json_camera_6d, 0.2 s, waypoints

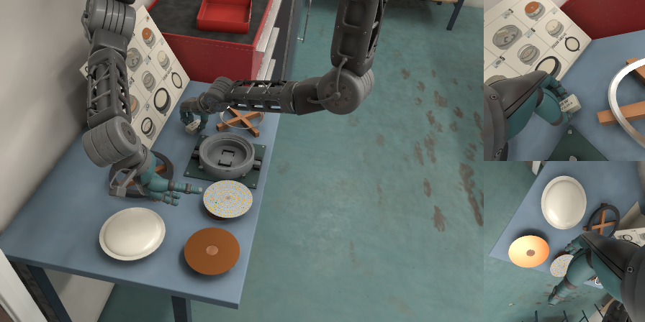R -123 74 865, 83 35 43, -53 25 81, 96, tips 15 -12 123, 21 106 124, 4 106 125, -13 107 122. L -148 -112 1269, -12 68 73, 74 55 -39, 25, tips 15 -29 124, 24 -69 125, 7 -69 125, -10 -41 61. Base. Camera 825, 5 -72 -69
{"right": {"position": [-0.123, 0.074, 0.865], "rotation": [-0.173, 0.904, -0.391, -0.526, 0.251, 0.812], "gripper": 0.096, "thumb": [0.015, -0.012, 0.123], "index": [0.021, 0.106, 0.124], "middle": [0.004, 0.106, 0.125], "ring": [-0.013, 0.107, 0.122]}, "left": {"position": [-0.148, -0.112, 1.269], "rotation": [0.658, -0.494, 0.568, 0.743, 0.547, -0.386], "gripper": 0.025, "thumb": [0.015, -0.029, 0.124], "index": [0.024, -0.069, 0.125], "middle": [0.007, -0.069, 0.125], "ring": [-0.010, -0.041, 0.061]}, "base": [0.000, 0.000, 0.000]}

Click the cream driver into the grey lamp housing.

{"right": {"position": [-0.123, 0.074, 0.865], "rotation": [-0.173, 0.904, -0.391, -0.526, 0.251, 0.812], "gripper": 0.096, "thumb": [0.015, -0.012, 0.123], "index": [0.021, 0.106, 0.124], "middle": [0.004, 0.106, 0.125], "ring": [-0.013, 0.107, 0.122]}, "left": {"position": [-0.145, -0.127, 1.253], "rotation": [0.652, -0.498, 0.572, 0.749, 0.543, -0.380], "gripper": 0.010, "thumb": [0.017, -0.048, 0.118], "index": [0.023, -0.059, 0.123], "middle": [0.005, -0.059, 0.122], "ring": [-0.010, -0.041, 0.060]}, "base": [0.000, 0.000, 0.000]}
